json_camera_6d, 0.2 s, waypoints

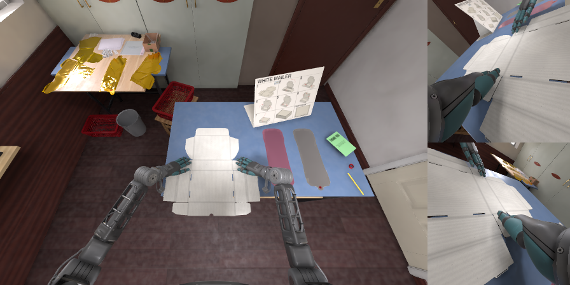R 205 184 812, -1 51 86, -66 -65 38, 28, tips 55 104 74, 26 141 101, 5 153 102, -17 145 97. L -208 183 813, -1 51 86, -66 64 -38, 30, tips 55 -104 74, 27 -144 97, 3 -153 102, -18 -145 97. Base. Head 0 64. Camera 1586, 0 -44 -90
{"right": {"position": [0.205, 0.184, 0.812], "rotation": [-0.750, 0.565, -0.343, -0.661, -0.646, 0.382], "gripper": 0.028, "thumb": [0.055, 0.104, 0.074], "index": [0.026, 0.141, 0.101], "middle": [0.005, 0.153, 0.102], "ring": [-0.017, 0.145, 0.097]}, "left": {"position": [-0.208, 0.183, 0.813], "rotation": [0.747, 0.576, -0.332, -0.665, 0.643, -0.381], "gripper": 0.030, "thumb": [0.055, -0.104, 0.074], "index": [0.027, -0.144, 0.097], "middle": [0.003, -0.153, 0.102], "ring": [-0.018, -0.145, 0.097]}, "base": [0.000, 0.000, 0.000], "head": [-0.001, 1.115]}

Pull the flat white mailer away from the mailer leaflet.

{"right": {"position": [0.209, 0.191, 0.811], "rotation": [-0.748, 0.567, -0.345, -0.663, -0.638, 0.391], "gripper": 0.027, "thumb": [0.055, 0.104, 0.074], "index": [0.027, 0.144, 0.096], "middle": [0.005, 0.151, 0.105], "ring": [-0.017, 0.145, 0.097]}, "left": {"position": [-0.206, 0.189, 0.813], "rotation": [0.749, 0.572, -0.335, -0.663, 0.640, -0.389], "gripper": 0.029, "thumb": [0.055, -0.104, 0.074], "index": [0.027, -0.144, 0.096], "middle": [0.004, -0.150, 0.106], "ring": [-0.018, -0.145, 0.097]}, "base": [0.000, 0.000, 0.000], "head": [-0.005, 1.116]}
